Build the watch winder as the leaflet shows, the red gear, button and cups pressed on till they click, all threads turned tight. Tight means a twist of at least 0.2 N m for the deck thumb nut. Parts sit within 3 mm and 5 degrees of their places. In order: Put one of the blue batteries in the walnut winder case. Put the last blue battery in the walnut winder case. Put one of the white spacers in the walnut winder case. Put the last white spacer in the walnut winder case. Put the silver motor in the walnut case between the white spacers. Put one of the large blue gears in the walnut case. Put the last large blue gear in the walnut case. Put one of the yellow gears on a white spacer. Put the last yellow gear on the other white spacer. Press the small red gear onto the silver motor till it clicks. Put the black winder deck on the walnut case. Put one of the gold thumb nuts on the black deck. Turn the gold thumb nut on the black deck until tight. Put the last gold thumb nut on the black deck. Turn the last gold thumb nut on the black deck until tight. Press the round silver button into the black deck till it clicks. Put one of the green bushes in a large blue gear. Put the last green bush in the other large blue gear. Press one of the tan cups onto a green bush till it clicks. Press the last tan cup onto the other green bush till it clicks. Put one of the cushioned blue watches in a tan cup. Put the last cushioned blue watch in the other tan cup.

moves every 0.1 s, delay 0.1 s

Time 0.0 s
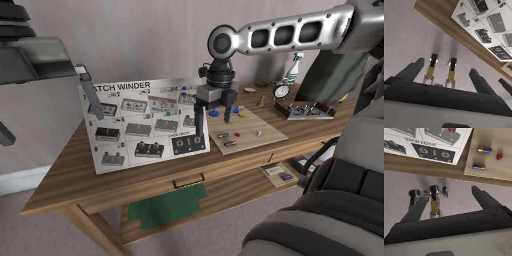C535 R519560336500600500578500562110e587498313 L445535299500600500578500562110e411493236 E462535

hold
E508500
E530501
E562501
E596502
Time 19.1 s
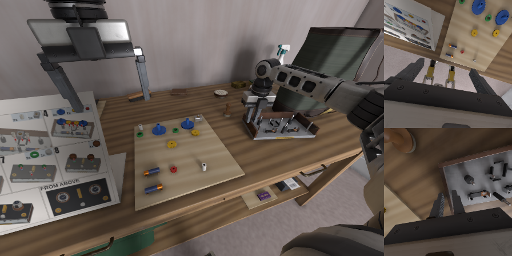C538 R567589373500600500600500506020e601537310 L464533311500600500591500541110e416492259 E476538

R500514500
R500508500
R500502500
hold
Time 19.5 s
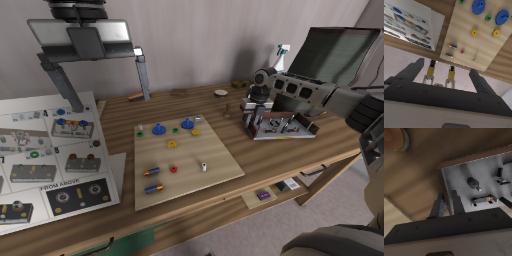C538 R567595373500600500600500506020e601539310 L464533311500600500591500541110e416492259 E476538

R500499500500500499480
R500500500
R500500500500500500500
hold
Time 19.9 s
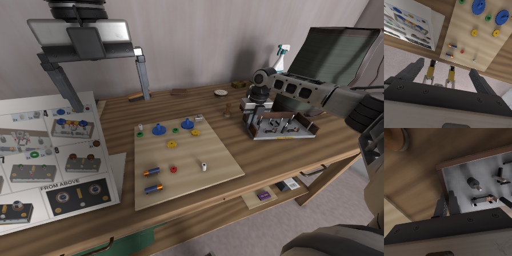C538 R567595373500600500600500506008e601539310 L464533311500600500591500541110e416492259 E476538

R500500499
R497498497
R492495493500499500500
R484493487500496500500
R477492481500494500500
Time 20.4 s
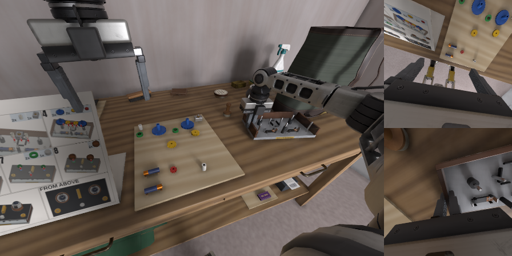C539 R566595372500600500600500507008e601539309 L464533311500600500591500541110e416492258 E476538

R475494481499495500500e500494501
R476496486499497500500e498495502
R480496491e496499504 L497500498
R483495494500499500500
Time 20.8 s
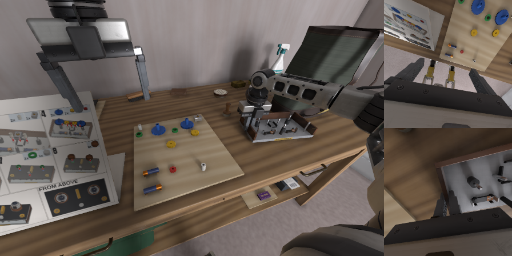C539 R562595367500600500599500513008e603538307 L464533311500600500591500541110e415491258 E476538

R485495496 L498500499
hold
hold
R489495498
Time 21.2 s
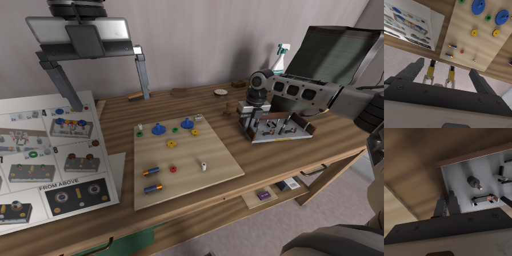C539 R561595366500600500599500513008e603538308 L464533311500600500591500541110e416491259 E476538

hold
hold
hold
hold
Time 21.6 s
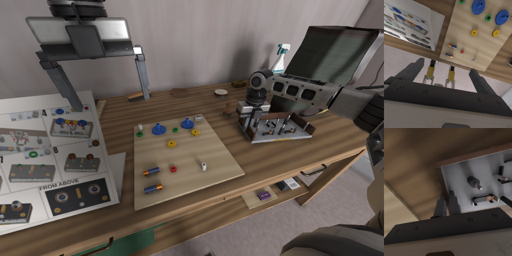C539 R561595366500600500599500513008e603538308 L464533311500600500591500541110e416491259 E476538

hold
hold
hold
hold
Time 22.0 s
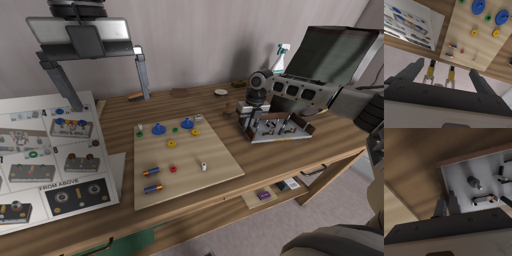C539 R561595366500600500599500513008e602538308 L464533311500600500591500541110e416491259 E476538

hold
hold
hold
hold
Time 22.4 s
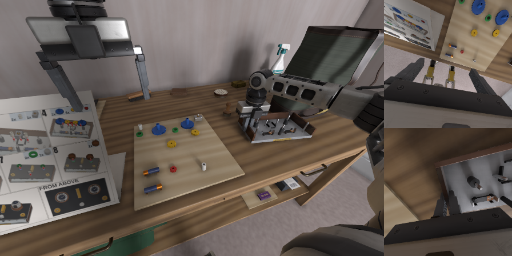C539 R561595366500600500599500513008e602538308 L464533311500600500591500541110e416491259 E476538

hold
hold
hold
R491495498500499500512
hold
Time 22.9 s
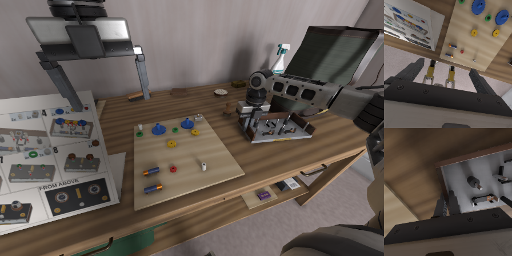C539 R561595366500600500599500513008e602538308 L464533311500600500591500541110e416491259 E476538

hold
hold
R496496500
R496490500
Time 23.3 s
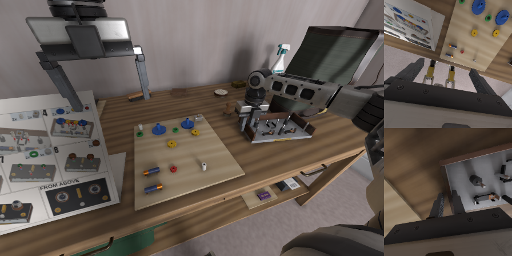C539 R560594366500600500599500513021e602538308 L464533311500600500591500541110e416491259 E476538

R497482500
R500473500
R508469500503502500504
R527477502508511497500
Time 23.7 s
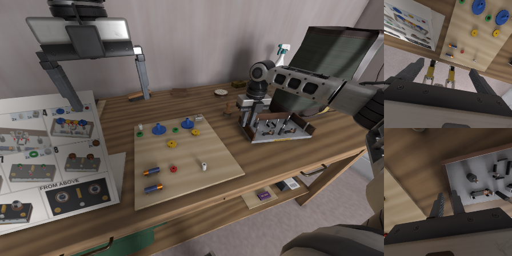C539 R560586366500600500599500513020e602536308 L464533311500600500591500541110e416491259 E476538

R544486504513519494509
R552490503515522494500
R553490503515521494504
R554490503515521493500
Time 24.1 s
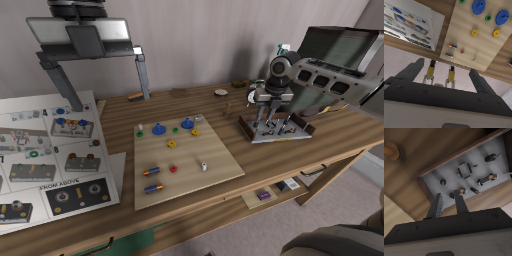C538 R579580367510598518599492486033e611534299 L464533311500600500591500541110e416491259 E476538

R554490503515521493504
R554489502515521494500
R554489501515521494504
R554489501515521494500
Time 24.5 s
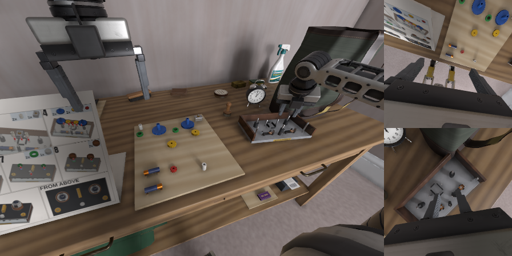C538 R602575369527590533588491454041e618533288 L464533311500600500591500541110e416491259 E476538

R554489501515521494504
R553489501514521493500
R547490501513518494500
R533493500510513496500
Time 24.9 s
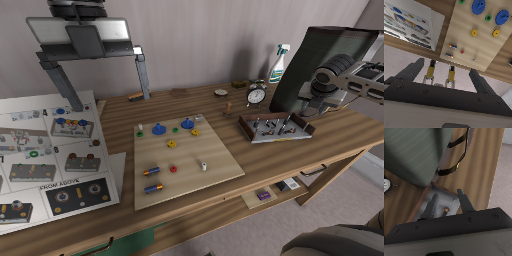C538 R625570369547579540569496428045e622532279 L464533311500600500591500541110e416491259 E476538

R520495499506508497500
R508498500
R503500500
R501500500500500500500
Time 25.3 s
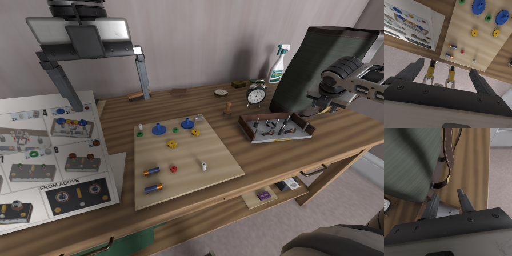C539 R632569369553574541561500421045e623531277 L464533311500600500591500541110e416491259 E476538

hold
hold
R504502503
R509505506
R514508508
